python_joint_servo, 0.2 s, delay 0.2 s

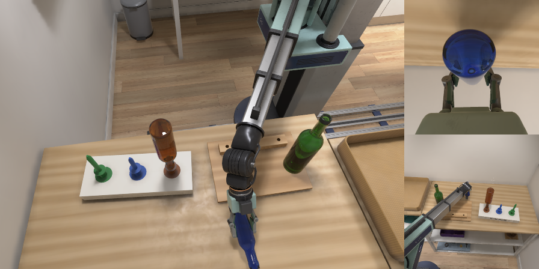R joints -60 83 155 153 -156 52 135, 432 798 68, -1 61 -79, -100 -7 -4, 48. Torso joints 625. Camera 571 931 854, -7 -52 -85, -99 15 -1
arm.servo_j([-1.041, 1.457, 0.155, 0.153, -2.721, 0.916, 2.364])
arm.gripper.move(0.048)
torso.move(0.625)

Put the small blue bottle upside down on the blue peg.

arm.servo_j([-0.997, 1.542, 0.155, 0.153, -2.739, 0.992, 2.021])
arm.gripper.move(0.039)
